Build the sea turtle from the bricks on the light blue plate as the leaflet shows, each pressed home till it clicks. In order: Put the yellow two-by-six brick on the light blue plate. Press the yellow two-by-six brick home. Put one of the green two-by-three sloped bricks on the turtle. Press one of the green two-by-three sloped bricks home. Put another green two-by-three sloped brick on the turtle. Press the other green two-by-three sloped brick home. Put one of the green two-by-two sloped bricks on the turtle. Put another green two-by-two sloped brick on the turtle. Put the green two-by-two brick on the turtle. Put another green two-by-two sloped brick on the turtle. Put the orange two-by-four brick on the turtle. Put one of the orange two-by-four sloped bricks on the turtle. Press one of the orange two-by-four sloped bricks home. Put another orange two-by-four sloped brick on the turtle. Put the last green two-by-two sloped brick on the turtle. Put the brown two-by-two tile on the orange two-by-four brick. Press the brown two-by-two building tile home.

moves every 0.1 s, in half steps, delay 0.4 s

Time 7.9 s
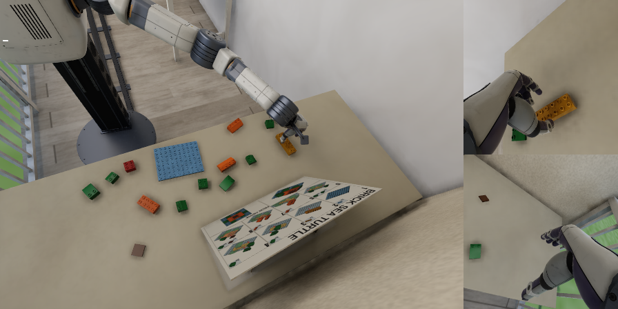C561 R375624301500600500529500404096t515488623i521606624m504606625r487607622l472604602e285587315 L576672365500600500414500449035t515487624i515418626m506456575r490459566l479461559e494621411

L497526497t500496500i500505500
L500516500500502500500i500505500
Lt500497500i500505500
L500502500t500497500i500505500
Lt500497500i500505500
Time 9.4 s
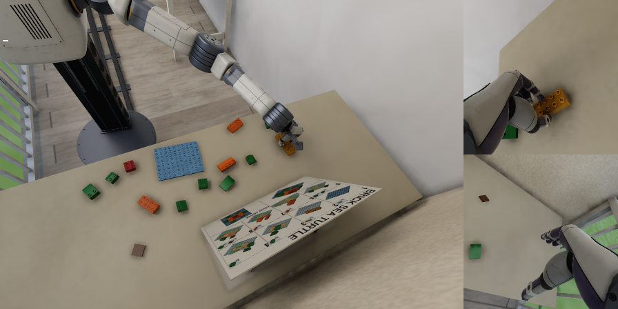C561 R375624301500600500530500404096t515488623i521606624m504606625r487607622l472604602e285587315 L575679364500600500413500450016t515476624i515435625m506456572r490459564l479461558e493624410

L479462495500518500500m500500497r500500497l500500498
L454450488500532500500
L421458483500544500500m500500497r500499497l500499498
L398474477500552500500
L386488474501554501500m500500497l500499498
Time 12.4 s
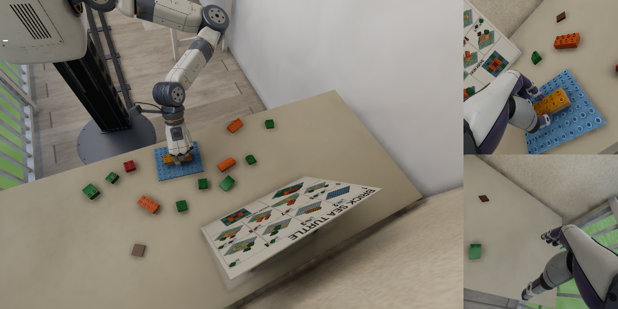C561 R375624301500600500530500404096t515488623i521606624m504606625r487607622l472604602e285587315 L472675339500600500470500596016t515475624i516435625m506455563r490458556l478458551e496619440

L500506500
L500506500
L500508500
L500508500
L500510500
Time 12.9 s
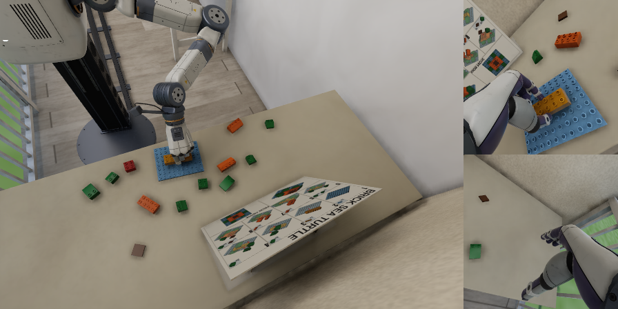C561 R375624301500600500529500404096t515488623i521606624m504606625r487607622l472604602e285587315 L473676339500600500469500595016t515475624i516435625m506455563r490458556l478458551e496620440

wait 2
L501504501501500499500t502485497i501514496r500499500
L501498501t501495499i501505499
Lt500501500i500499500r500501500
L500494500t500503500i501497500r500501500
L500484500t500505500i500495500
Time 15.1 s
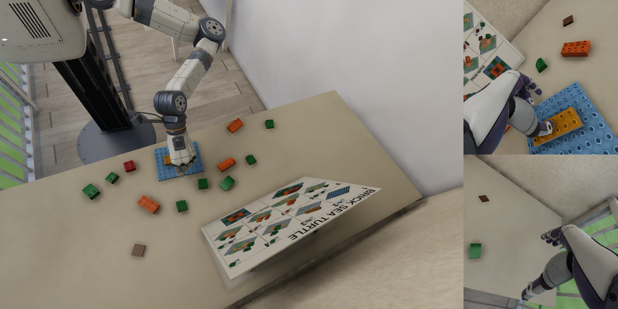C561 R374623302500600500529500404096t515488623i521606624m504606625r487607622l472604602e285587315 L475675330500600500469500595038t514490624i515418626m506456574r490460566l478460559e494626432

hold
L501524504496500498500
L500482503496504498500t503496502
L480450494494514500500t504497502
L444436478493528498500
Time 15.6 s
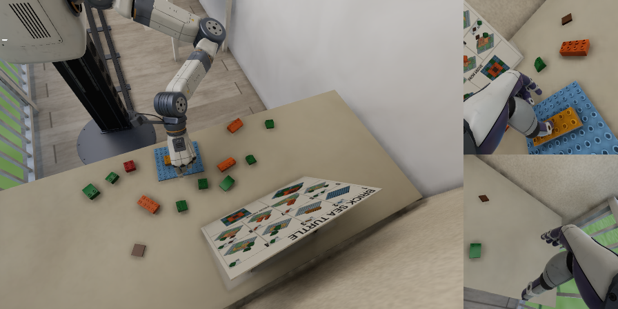C561 R374624302500600500529500404096t515488623i521606624m504606625r487607622l472604602e285587315 L475675330499600502469498595037t514489624i515418626m506456574r490460566l479461560e494626432

L412452470496538498500t499501500
L394480462499542499500t498502499
L394500459500544500500t498503499
L393508457499544501500
L391508459499544501500
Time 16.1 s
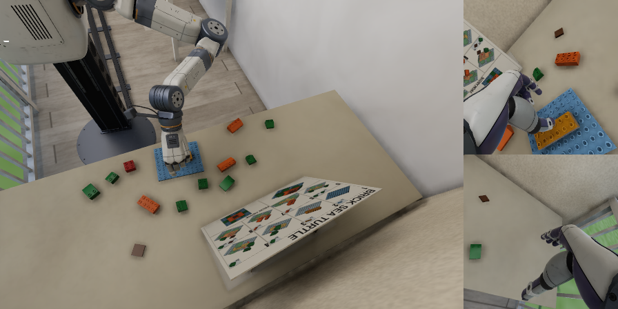C561 R375624301500600500529500404096t515488623i521606624m504606625r487607622l472604602e285587315 L466666327500600500485500599033t517485626i515418626m506456574r490460566l479461560e494626428

L390508460500544500500
L391510459500544500500
L391510459500544500500
L393512460499544501500
L394512462499542501500
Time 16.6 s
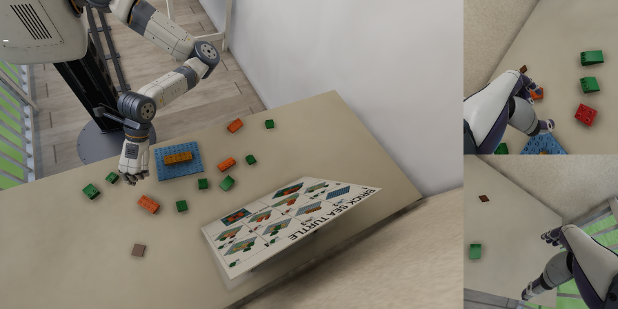C561 R375624301500600500529500404096t515488623i521606624m504606625r487607622l472604602e285587315 L439667317500600500522500597036t515488625i515418626m506456574r490460566l479461560e487636410

L409516467499538501500
L430518475500530500500
L458518484500520500500e479502471
L480510494
hold
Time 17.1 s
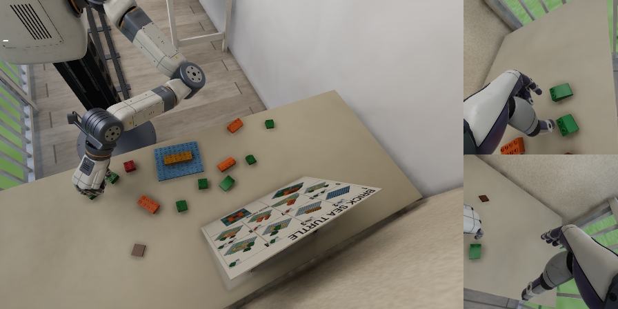C561 R375624301500600500529500404096t515488623i521606624m504606625r487607622l472604602e285587315 L413670307500600500556500583036t515488625i515418626m506456574r490460566l479461560e475641391

hold
L500500500
L500502500t500495500i500505500
L501518501500498500500
L501534504t500495500i500505500
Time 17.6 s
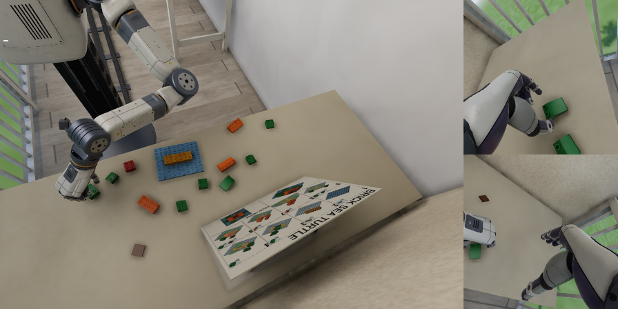C561 R375624301500600500530500404096t515488623i521606624m504606625r487607622l472604602e285587315 L408672305500600500563500578036t515488625i515418626m506456574r490460566l479461560e472642387

L501538504500498500500t500496500i500506500
L500528503t500496500i500506500
L500516500t500496500i500506500
L500508500t500495500i500506500
Lt500495500i500506500
Lt500495500i500506500
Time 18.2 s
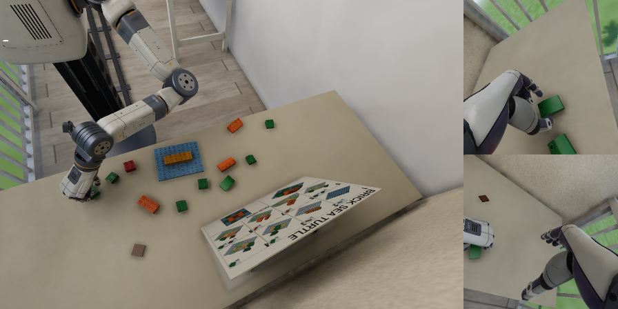C561 R375624301500600500530500404096t515488623i521606624m504606625r487607622l472604602e285587315 L408678306500600500562500578026t515482625i515426626m506456574r490460566l479461560e472644389

Lt499495500i500506500
Lt500495499i501506499
Lt501488497i502513496m500500497r500500497l500499498
Lt502481494i503519493l501500497
Lt502480494i503519493m500500497r500500497l501500497
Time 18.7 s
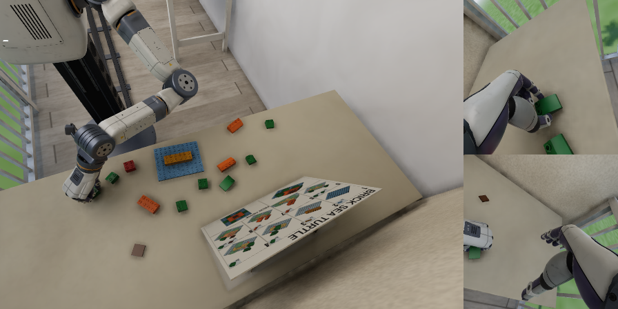C561 R375624301500600500529500404096t515488623i521606624m504606625r487607622l472604602e285587315 L408679306500600500562500578017t515477625i515433626m506456574r490460566l479461560e472645389

Lt502478494i503520494m500500497r500500497l501500497
Lm500500497r500500497
Lm500500497r500500497l500500498
Li502520493m500500497r500500497l500500498
L503484503500504500500
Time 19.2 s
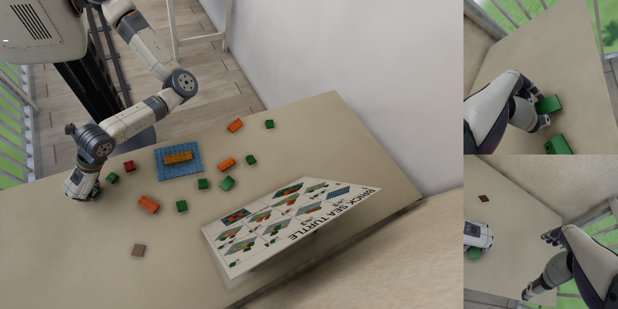C561 R375624301500600500529500404096t515488623i521606624m504606625r487607622l472604602e285587315 L408679306500600500562500578015t515476624i516435625m506456570r490460563l479461556e472645389

L508454506500508500500m500500497r500499497l500499498
L526430519500514500500
L551428537500520500500t502479494m500500497
L571438554500522500500m500499498r500499499l500499499
L585456563500524500500
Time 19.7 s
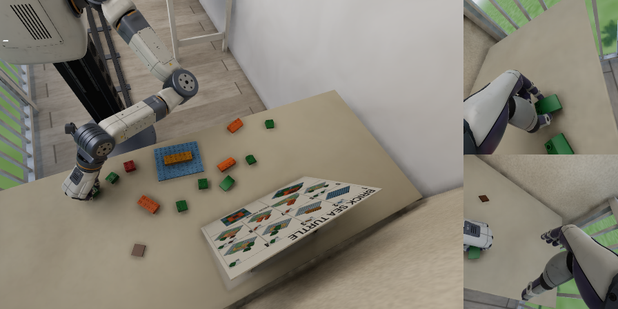C561 R375624301500600500530500404096t515488623i521606624m504606625r487607622l472604602e285587315 L409676306500600500564500577015t515475624i515435626m507456566r490460559l479460553e473643389

L589470567501524501500
L591480569501524501500r499499499l500499499
L592482570503524500500
L595482570501524499500
L595484570503524500500
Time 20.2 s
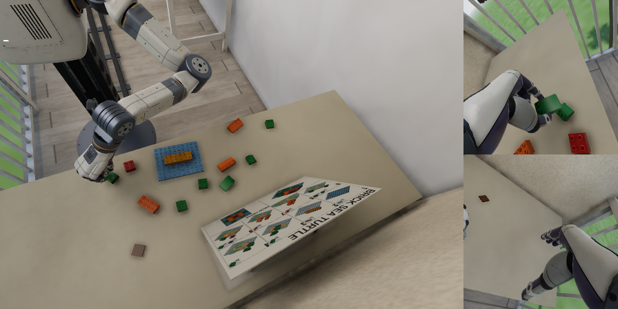C561 R375624301500600500530500404096t515488623i521606624m504606625r487607622l472604602e285587315 L425662319500600499577500564016t515475624i515435626m507455563r490458557l478459551e486634401

L595488570501524501500
L591504569501524501500
L585528563500524500500
L565556549501522499500
L537576528501516499500
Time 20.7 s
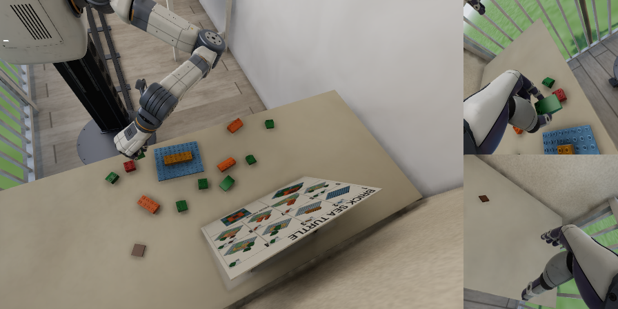C561 R375624301500600500530500404096t515488623i521606624m504606625r487607622l472604602e285587315 L448658337500600500588500547016t515475624i515435626m507455563r490458556l478458551e495624421

L515576511e496512504
L504560502501504499500
L500536500
L499516501500500500500
hold
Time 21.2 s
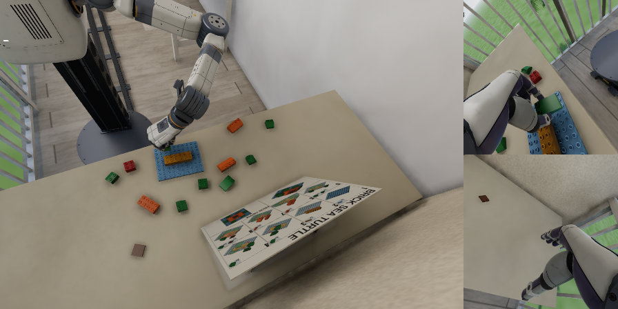C561 R375624301500600500529500404096t515488623i521606624m504606625r487607622l472604602e285587315 L462671347500600500594500533016t515475624i515435626m507455563r490458556l478458551e496622432

hold
hold
L500502494500504500500
L502506490500508500500
L500508492
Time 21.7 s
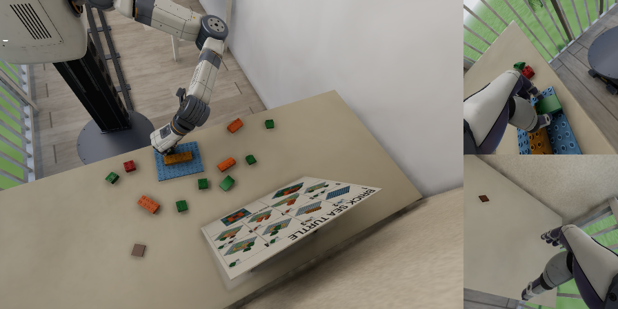C561 R375624301500600500530500404096t515488623i521606624m504606625r487607622l472604602e285587315 L462675347500600500595500533016t515475624i515435626m507455563r490458556l478458551e496623431

L500508497
L500506500
L500506500
L500508500
L500508500
hold
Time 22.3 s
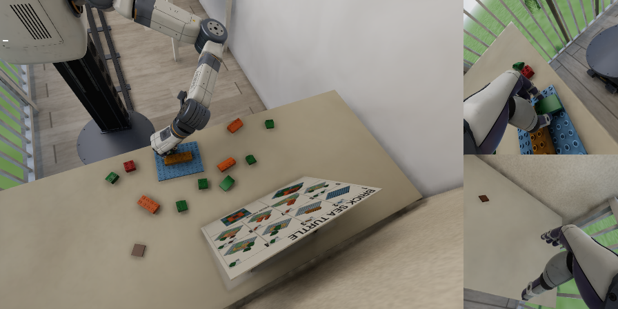C561 R375624301500600500530500404096t515488623i521606624m504606625r487607622l472604602e285587315 L462677345500600500596500529016t515475624i515435626m507455563r490458556l478458551e495625429

hold
L500502500t501489498i502510497
L500498500t500499500i500501500
L500496500t500502500i500498500
L500494500t500504500i500496500
L500482500t500510500i500488500m500500502r500501502l500501501
L497470500t500513499i500484499m500500506r501503503l501503503
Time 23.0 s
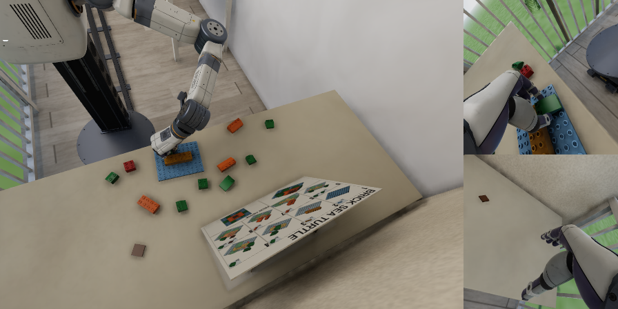C561 R375624301500600500530500404096t515488623i521606624m504606625r487607622l472604602e285587315 L462677345500600500596500529017t515476625i515434626m507455563r490458556l478458551e495625429

L482470498t500508500i500489500r500501506l500501504
L466480496t500503500m500500506r500501504l501501503
L455494493t500499500m500501505r500500503l501501506
L456504494i500501500m500501505r500500502
L472516496r500500502
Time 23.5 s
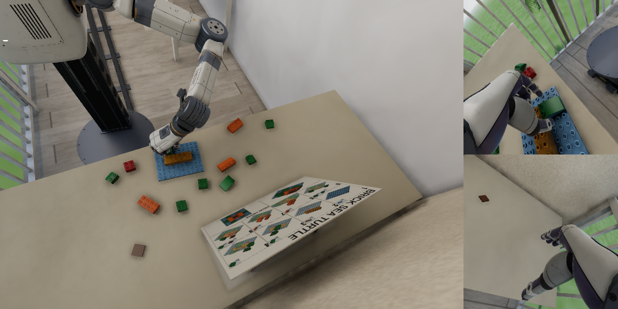C561 R375624301500600500529500404096t515488623i521606624m504606625r487607622l472604602e285587315 L461673345500600500596500529037t515489624i515419625m507455568r490460559l478460553e495623429

L487524498r500500502
L497528500r500500502
L500524500r500500502
L501528501
L503530500
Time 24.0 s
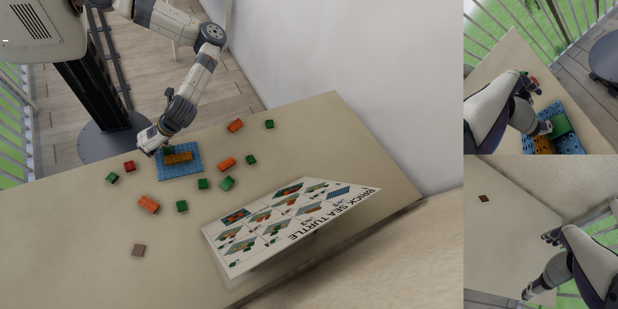C561 R375624301500600500529500404096t515488623i521606624m504606625r487607622l472604602e285587315 L453674344500600500596500529035t515488624i515419626m507456574r490460564l479461559e494626427

hold
L503528500
Lt499498501
hold
hold
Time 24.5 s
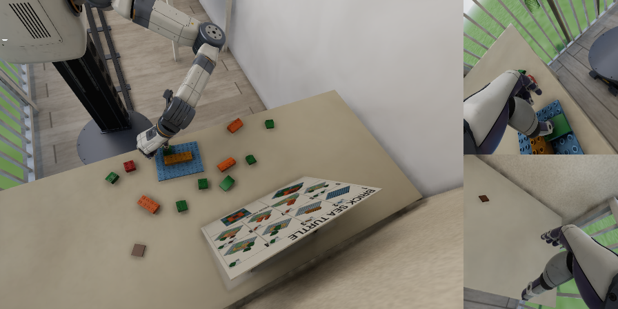C561 R375624302500600500530500404096t515488623i521606624m504606625r487607622l472604602e285587315 L452676344502600499595498530036t515489624i515419626m507456574r490460566l479461559e494627427

L506494500501496507500
L507460499501488507500t499497502
L519432491500468506500t500499501
L532422487498450504500t501500500
L550440484500440503500t501501499
L566460477499438501500
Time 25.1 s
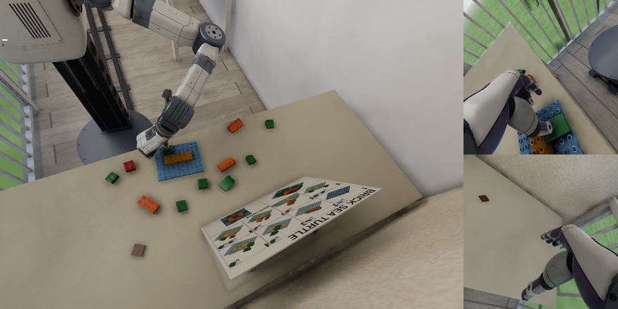C561 R375624301500600500529500404096t515488623i521606624m504606625r487607622l472604602e285587315 L453675344502600500595498532035t514487624i515419626m507456574r490460566l479461559e495626428

L578480472500436500500
L581490469500436500500
L581496469500436500500
L579498471499438499500
L579500471499438499500e503486503
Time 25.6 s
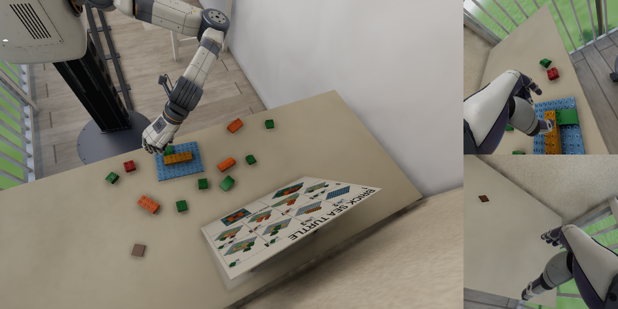C561 R375624301500600500529500404096t515488623i521606624m504606625r487607622l472604602e285587315 L464660340500600500572500569035t515487624i515419626m507456574r490460566l479461559e497616435

L581502469499438499500
L582502471500438500500
L581502469500436500500
L579502471499436499500
L578504469500438497500
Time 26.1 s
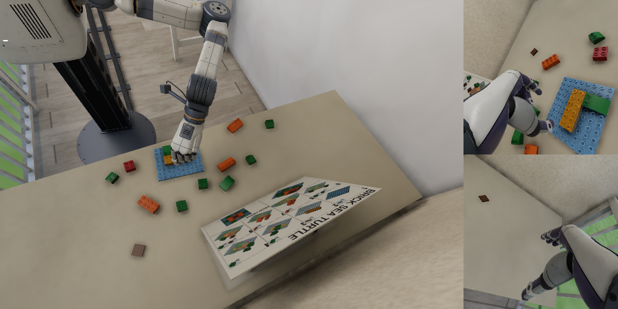C561 R375624301500600500529500404096t515488623i521606624m504606625r487607622l472604602e285587315 L484660333500600500526500597035t515488624i515419626m507456574r490460566l479461559e498613437

L579510471501438499500
L576518471501436499500
L569534474500436497500
L558548477500438497500
L537554485500448497500
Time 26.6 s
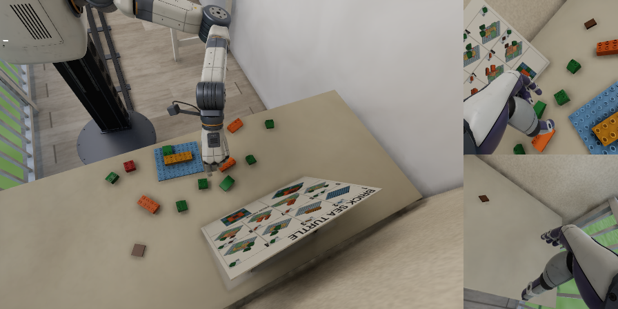C561 R375624301500600500529500404096t515488623i521606624m504606625r487607622l472604602e285587315 L504660325499600500472500596035t515488624i515419626m507456574r490460566l479461559e497617430

L519550491500458500500
L506532497500476500500
hold
L500502500
L499502501501500499500
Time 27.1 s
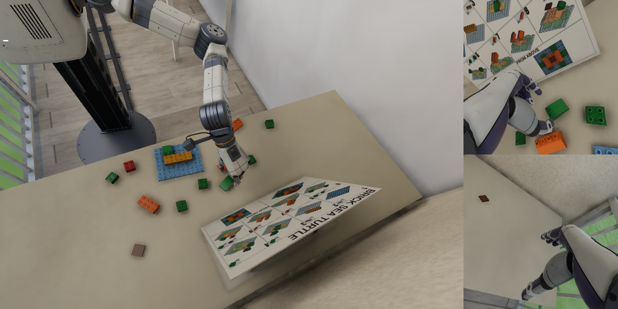C561 R375624301500600500529500404096t515488623i521606624m504606625r487607622l472604602e285587315 L518669320500600500429500571035t515488624i515419626m507456574r490460566l479461559e494625420

hold
hold
L497518503t500495500i500505500
L494534505
L494538505t500495500i500505500
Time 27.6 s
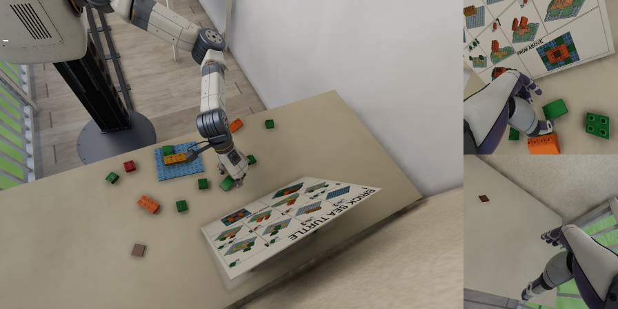C561 R375624301500600500530500404096t515488623i521606624m504606625r487607622l472604602e285587315 L519672320500600500424500565035t515488624i515419626m507456574r490460566l479461559e494626420

L497528503t500496500i500506500
L500516500t500496500i500506500
Lt500496500i500506500
Lt500496500i500506500
Lt500496500i500506500
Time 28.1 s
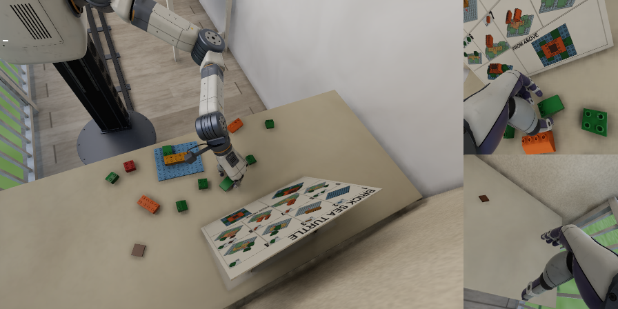C561 R375624301500600500530500404096t515488623i521606624m504606625r487607622l472604602e285587315 L518678321500600500424500565028t515483624i515424626m507456574r490460566l479461559e493628420

Lt500496500i500506500
Lt499495500i500506500
Lt500494499i501508498m499500499
L500502500t501487496i502514495m500500497r500500497l500500498
Lt502480494i503520493l501500497
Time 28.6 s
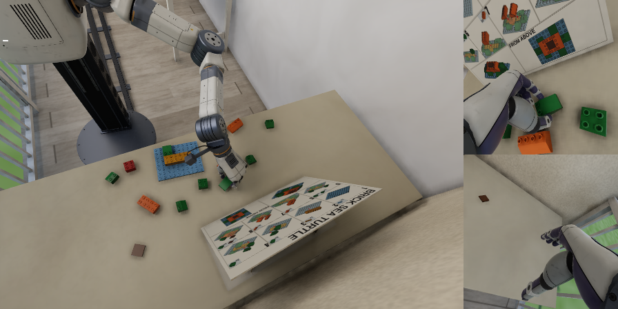C561 R375624301500600500529500404096t515488623i521606624m504606625r487607622l472604602e285587315 L518679321500600500424500565018t515478625i515433626m507456574r490460566l479461559e493629420

Li503518494m500500497r500500497
Lt502479495i503518494m500500497r500500497l501499497
Lm500500497r500500497
Lm500500497l500500498
L497484500500492500500m500500497r500499497l500500498
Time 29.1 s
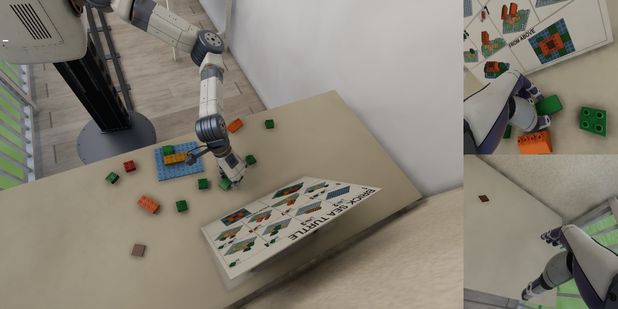C561 R375624301500600500530500404096t515488623i521606624m504606625r487607622l472604602e285587315 L518680321500600500424500565016t515476624i515436625m507456572r490460563l479461557e493629420

L490454501500482500500
L467434503500468500500i503519494m500500497r500499497l500499498e503486486
L437432509500456500500
L412448513500450500500m500500497r500499498l500499498
L396466517500448500500
